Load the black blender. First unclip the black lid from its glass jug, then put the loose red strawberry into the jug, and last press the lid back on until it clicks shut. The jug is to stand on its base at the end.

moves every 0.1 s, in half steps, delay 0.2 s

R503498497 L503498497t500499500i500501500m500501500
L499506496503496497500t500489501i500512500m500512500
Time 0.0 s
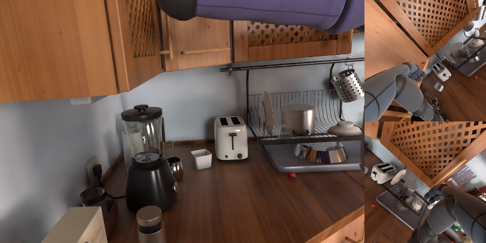C516 R648487448500600501507499600082t517489604i526592607m507592607e719465419 L532477441500600501493501400082t517511604i526408607m507408607e503478365

L493518495507490496500t500490503i500507502m500504501
L486534494510484493500t500493501i500504500m500504500
L480550494515478489500t500496500i500504500m500504500
L478558493518476487500t500500499i500502499m500502499
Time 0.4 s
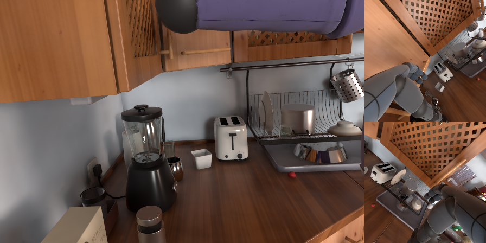C516 R648487448500600500507500600082t517489604i526592607m507592607e719465419 L531481441503600505499506400072t517503607i526415607m507415607e502488366

L476562492518474487500i500503499m500503499
L476562492516472488500t500500499i500503500m500503500
L475562490517472489500t500493501i500506500
L475560490519472488500t501476500i500517499m500510500
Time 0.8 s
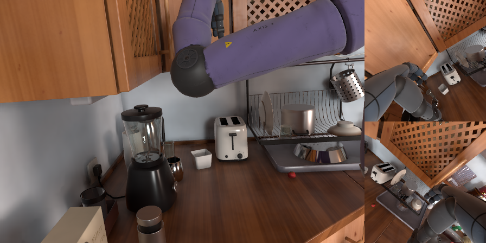C516 R647487448500600500507500600082t517489604i526592607m507592607e719465419 L525495441511597521520518404067t517502606i526418606m507418606e508517370

L473560492519472488500t500493501i500505500m500503500
L473560492519470488500t500505499i500497500m500497500
L475558493519470488500
L475556493519472488500
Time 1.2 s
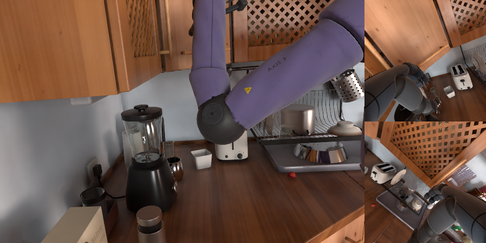C516 R648487448500600500507500600082t517489604i526592607m507592607e719465419 L519508441515592537542528414050t517491607i526425607m507425607e520538364

L475554493517472489500
L473552492517472489500
L473550492519472488500
L473548495519470488500
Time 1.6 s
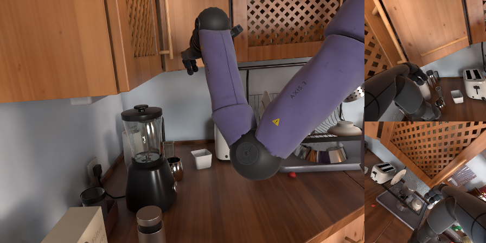C516 R648487448500600500507500600082t517489604i526592607m507592607e719465419 L513520440514584553562534429063t517499606i526420607m507420607e534552358

L472546496517470489500
L472544496517470489500
L470540495517470489500
L468534494517470489500
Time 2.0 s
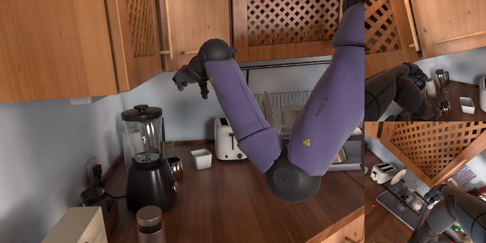C516 R648487448500600500507500600082t517489604i526592607m507592607e719465419 L506530440508575566579536450063t517499606i526420607m507420607e548561355

L466532496517470489500e546516506
L463528499517470489500e531510501
L462522500517470489500e521506505
L457516501517468489500e514504515
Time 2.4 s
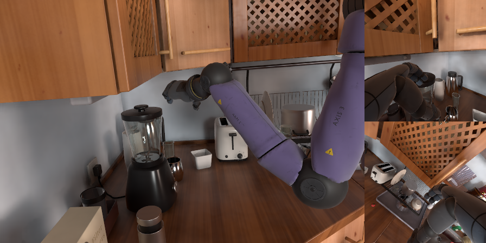C516 R648487448500600500507500600082t517489604i526592607m507592607e719465419 L498537441498565576591533474063t517499606i526420607m507420607e558564356

L455512501516468488500e514502530
L452506504515468489500
L449502506515468489500
L450500508515470489500
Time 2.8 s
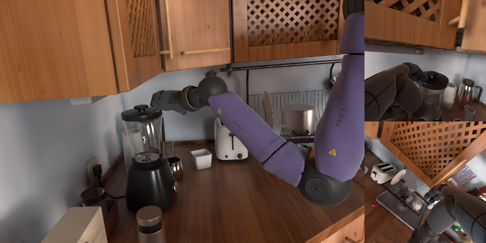C516 R648487448500600500507500600082t517489604i526592607m507592607e719465419 L485540442484555582597525503063t517499606i526420607m507420607e562565362

L453498505513474491500
L462496503509478492500
L474494502507484493500
L487494501
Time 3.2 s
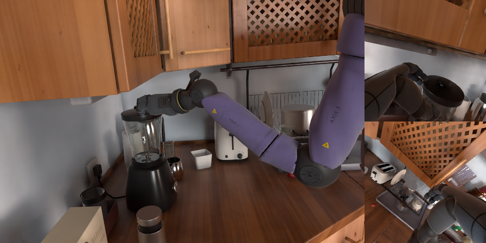C516 R648487448500600500507500600082t517489604i526592607m507592607e719465419 L476540444474550583596518520063t517499606i526420607m507420607e564563375

L496496498501496499500
L500496497
hold
hold
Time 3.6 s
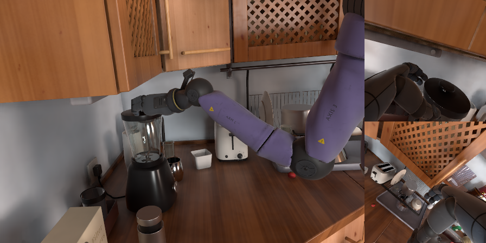C516 R648487448500600500507500600082t517489604i526592607m507592607e719465419 L474540444471549582596515525063t517499606i526420607m507420607e564562379

hold
hold
L504492496
hold
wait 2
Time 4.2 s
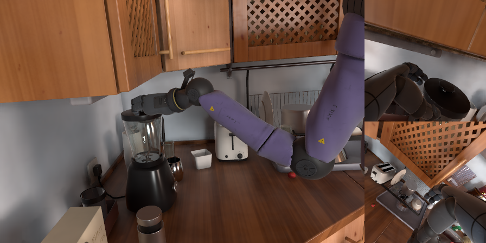C516 R648487448500600500507500600082t517489604i526592607m507592607e719465419 L474539444471549582596515525063t517499606i526420607m507420607e564562379

L492492515
L483488535
L477484549
L474482554
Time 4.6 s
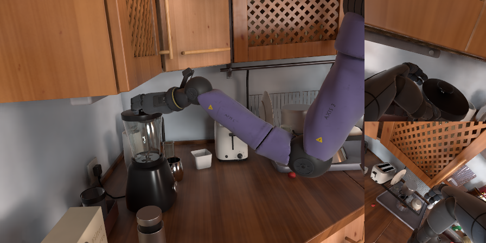C516 R648487448500600500507500600082t517489604i526592607m507592607e719465419 L472538448471549582596515525063t517499606i526420607m507420607e562560382

L474482554
L477486549
L485498533
L492508518
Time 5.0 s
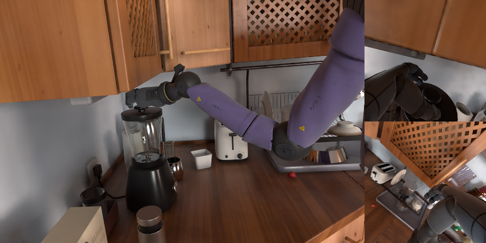C516 R647487448500600500507500600082t517489604i526592607m507592607e719465419 L466536460471549582596515525063t517499606i526420607m507420607e557554391

L500512506
L501510499
L502506496
hold
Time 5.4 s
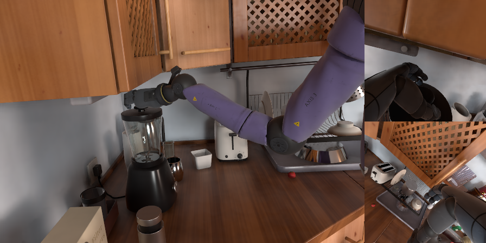C516 R648487448500600500507500600082t517489604i526592607m507592607e719465419 L465538463471549582596515525063t517499606i526420607m507420607e556553393

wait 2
L503498497
L503500497
L503502497
L503496497
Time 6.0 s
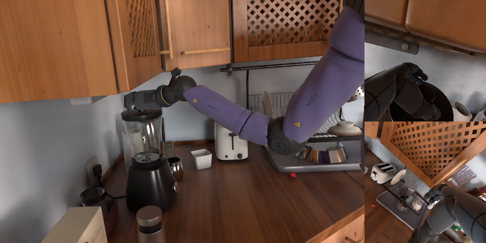C516 R648487448500600500507500600082t517489604i526592607m507592607e719465419 L464539463471549582596515525063t517499606i526420607m507420607e557553392

hold
Lt498501500
hold
hold
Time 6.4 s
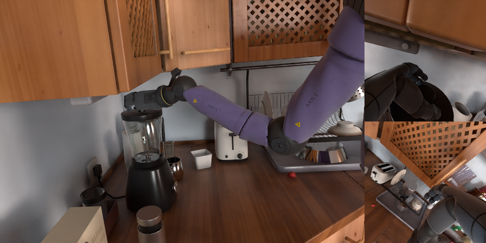C516 R648487448500600500507500600082t517489604i526592607m507592607e719465419 L465539463471549582596515525063t517499606i526420607m507420607e557553393

hold
L501498501t499497500i500504500m500504500
L498498504501502501500t499490500i500511500m500511500
Li500512500m500512500
L499498499t499490500i500511500m500511500
Lt499492500i500505500m500505500
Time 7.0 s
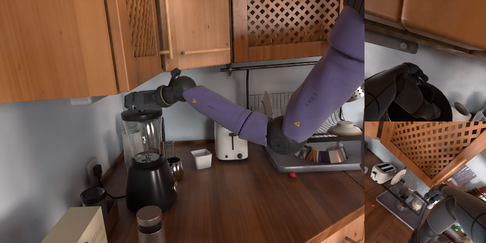C516 R648487448500600500507500600082t517489604i526592607m507592607e719465419 L464539464472548583596515524048t518493606i526429607m507429607e556553393

Lt500497499i500504499m500502499
Lt500483497i500513496m500506498
Lt502470492i500523492m500512497
Lt502469492i500523492m500512497
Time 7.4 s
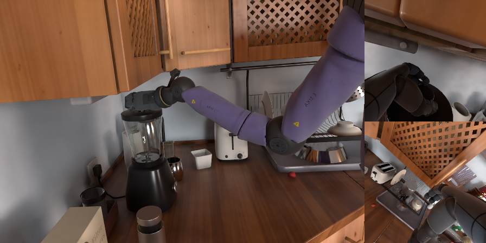C516 R647487448500600500507500600082t517489604i526592607m507592607e719465419 L464540464471548583596515524036t518486606i526434606m507434606e556553393

Lt501473492i500522493m500513497
Lt500481496i500516496m500509499
Lt499487497i500512497m500507499
Lt499489498i500510498m500505499
Lt498496499i500505499m500502500
Lt498498500i500503500m500501500
hold
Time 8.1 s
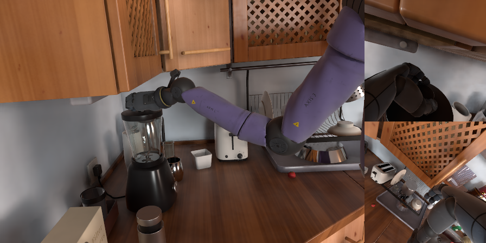C516 R647487448500600500507500600082t517489604i526592607m507592607e719465419 L464540464471548583596516524034t518487605i526437606m507437606e556553392

hold
L504492496
hold
Lt499495500i500505499
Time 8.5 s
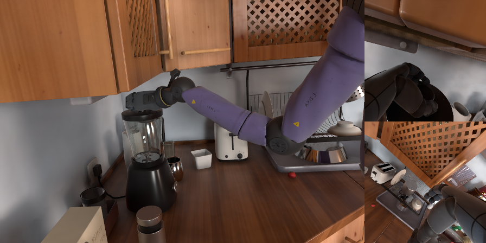C516 R648487448500600500507500600082t517489604i526592607m507592607e719465419 L464539464471548583596515524036t517488606i526436607m507436607e556553393

Lt499494500
hold
L503492497m500503500
L503488497
L503482494
L503478494
L504488496t500495499i500504499m500501499
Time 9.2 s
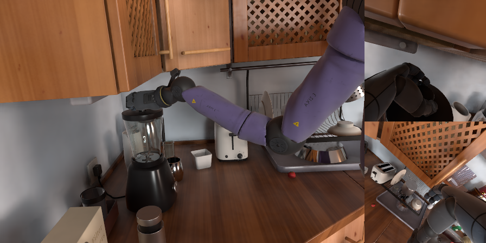C516 R647487448500600500507500600082t517489604i526592607m507592607e719465419 L464539464472548583596515524037t517489606i526436607m507436607e556553393

L503496497t500496499i500503499
Lt500497499i500502499
Lt501496500i500503499
Lt501495500
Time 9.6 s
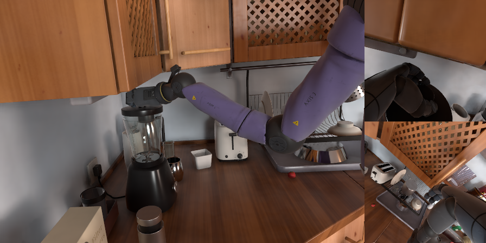C516 R648487448500600500507500600082t517489604i526592607m507592607e719465419 L464536463471548583596516524036t517489605i526436607m507436607e556553393

Lt501493500i500504499
L503498497
L503500497m500502500
hold
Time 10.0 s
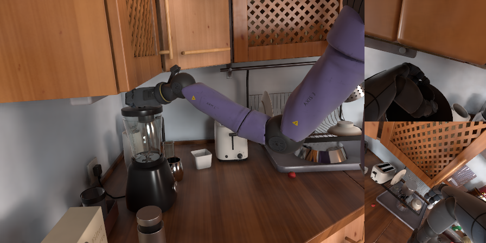C516 R648487448500600500507500600082t517489604i526592607m507592607e719465419 L464537463471548583596516524036t518488606i526436606m507436606e556553393

Lt499495500
hold
Lm500501500
L506496497t500495500i500503500
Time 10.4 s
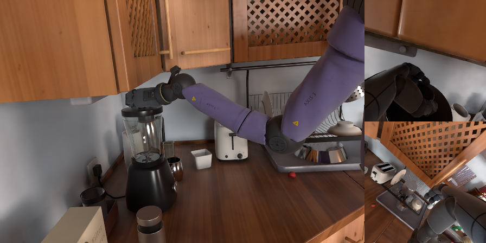C516 R648487448500600500507500600082t517489604i526592607m507592607e719465419 L464537463471548583596516524036t517488606i526436606m507436606e556553393

L524496500
L550496501
L578494502501500501500
L596494504
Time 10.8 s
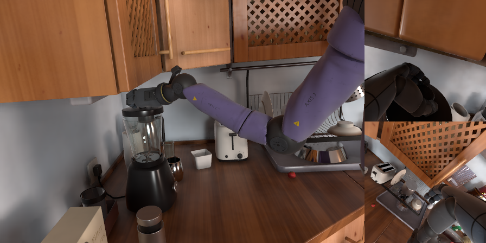C516 R647487448500600500507500600082t517489604i526592607m507592607e719465419 L467537464471548583596515524036t517488606i526436607m507436607e560554393

L606494506503500500500e585514498
L607496507e567518479
L604502507503500500500e547526457
L600516503503504500500e531528442
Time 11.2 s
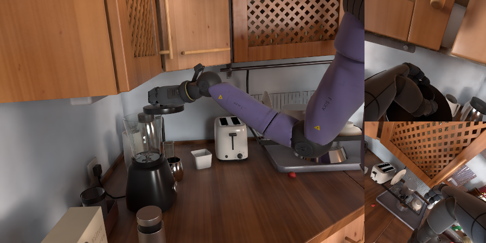C516 R648487448500600500507500600082t517489604i526592607m507592607e719465419 L488536465471547584596515525036t517488606i526436607m507436607e577558391

L588540501503510500500e509530424
L574566500501514499500t500497499e487530412
L550588498500518500500e459524405
L528600495500522500500e440514408
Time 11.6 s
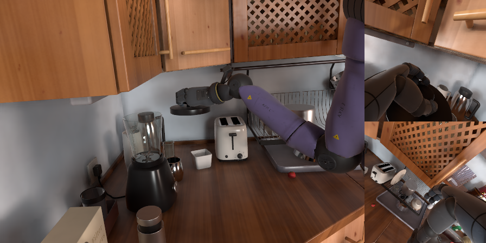C516 R648487448500600500507500600082t517489604i526592607m507592607e719465419 L508543466475545586597515520036t517488606i526436607m507436607e579564375

L520606495500524500500t500494500i500504499e447506421
L520606495501524499500t500493500i500505499m500502500e471502445
L521604497500524497500t501492500
L521604497499524499500t500493500
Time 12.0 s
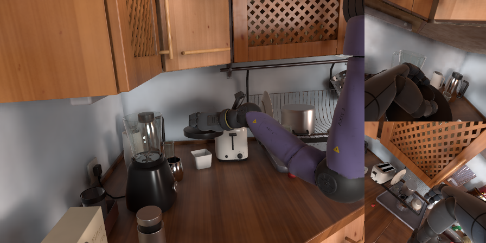C516 R647487448500600500507500600082t517489604i526592607m507592607e719465419 L516568467491545589599515503036t517488606i526436607m507436607e570566358

L520604495500524500500t500495500i500504499
L520604495500522500500t500497499i500503499
L520602495500522500500t500498499m500501499
L519596496500520500500m500501500
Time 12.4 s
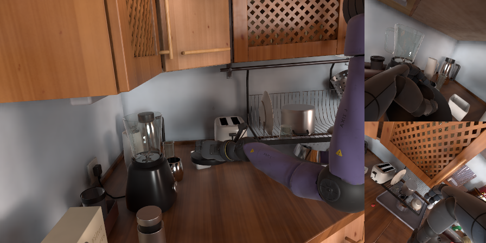C516 R648487448500600500507500600082t517489604i526592607m507592607e719465419 L520589467505546589598515487035t518488606i526437607m507436607e570567356

L514584498500514500500t500498500i500502500
L511570498500510500500t500493500i500504499m500501500
L509556498t500491500i500505499m500502500
L504542496
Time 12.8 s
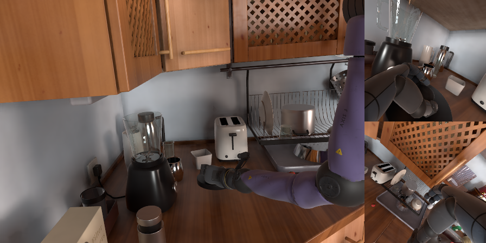C516 R648487448500600500507500600082t517489604i526592607m507592607e719465419 L523609467516546588596515475036t518489605i526437607m507437607e572566364

L503528497500500497500t500494500
L503518497t499496499i500504499
L501508499t499497500
Lt500497500i500503500
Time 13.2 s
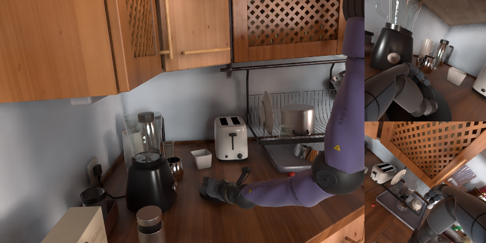C516 R648487448500600500507500600082t517489604i526592607m507592607e719465419 L524618467517545587595514474035t518487606i526437607m507437607e572565370

Lt500498500i500502500m500501500
L503504497497500500500
hold
Lt499499500i500501500
L503500497
L501498499t500501500i500499500m500499500
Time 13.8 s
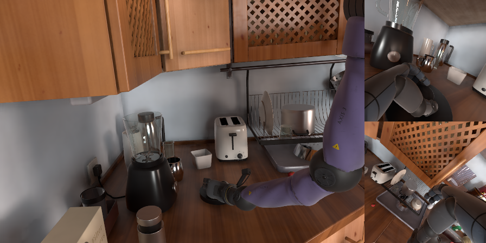C516 R648487448500600500507500600082t517489604i526592607m507592607e719465419 L524619468517545588595515474035t518488606i526437607m507437607e572565371

L501496499t500503500i500497500m500497500
L500494497500500500500t500505500i500494500m500494500
L502492496t499514500i500485500m500482500
L500488497t499514499m500482499
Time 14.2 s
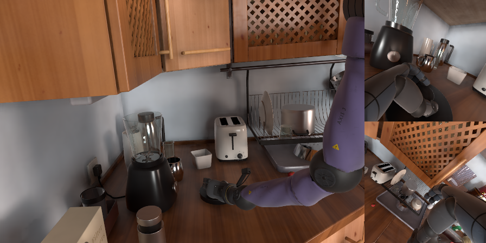C516 R648487448500600500507500600082t517489604i526592607m507592607e719465419 L524619468517546587595515474039t518490606i526435607m507435607e573565370

L499474493t499506500m500489500
L499456490499500501500t500499500m500497500
L524448491494500503500t500497500
L553450495490500501500m500501500
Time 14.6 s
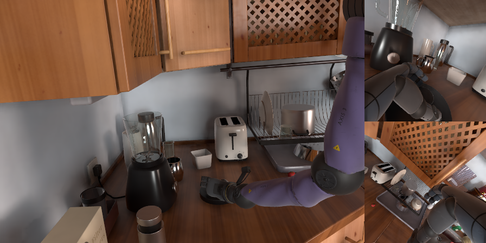C516 R648487448500600500507500600082t517489604i526592607m507592607e719465419 L523615467517546587595515474066t517502606i526420607m507420607e572566364

L583470502487502501500e524504461
L602492510484502501500e539502483
L609502511483502502500e540502493
L609500511483504502500e527500497
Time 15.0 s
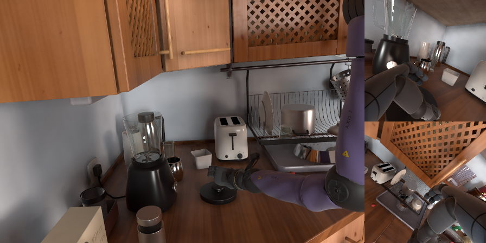C516 R648487448500600500507500600082t517489604i526592607m507592607e719465419 L540608467517554582595513472062t517499606i526421607m507421607e577567355

L606500511483504502500e513500499
L606502511483502502500e502500509
L607502513483502502500e496500517
L606500511483502502500e496500528
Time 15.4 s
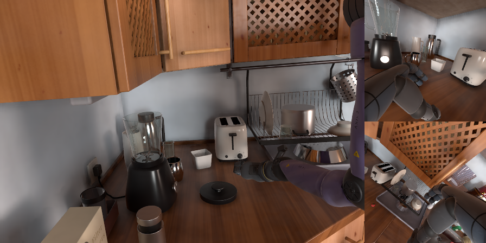C516 R648487448500600500507500600082t517489604i526592607m507592607e719465419 L560609469518564575594510469062t517499606i526421607m507421607e581567355

L604500513483502502500e499498537
L603502511483502502500e500496547
L597500511483502502500e501494554
L587500509484502501500e502492555
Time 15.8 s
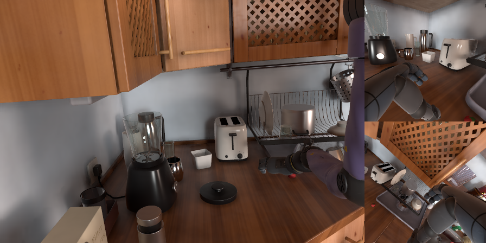C516 R648487448500600500507500600082t517489604i526592607m507592607e719465419 L583610472518573566594507467062t517499606i526421607m507421607e581567362

L563500507487502501500e502492547
L542500505493502501500e500492535
L523498501497502500500e499496520
hold
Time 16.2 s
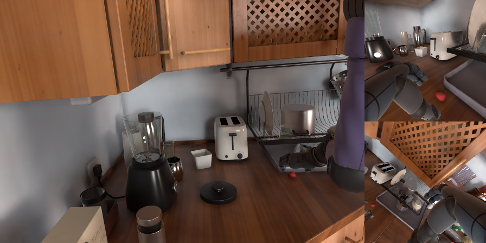C516 R648487448500600500507500600082t517489604i526592607m507592607e719465419 L601611474518580558593505465062t517499606i526421607m507421607e581565372

hold
hold
hold
hold
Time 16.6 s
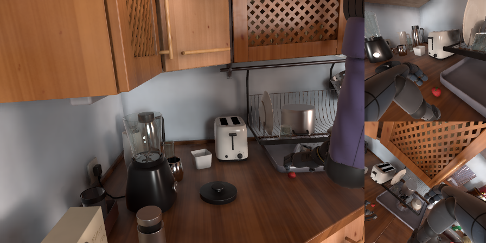C516 R648487448500600500507500600082t517489604i526592607m507592607e719465419 L602611474518580557593505464062t517499606i526421607m507421607e581565372

L499498499
L497498500
hold
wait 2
L497506514t500495500i500505500m500505500e493494525
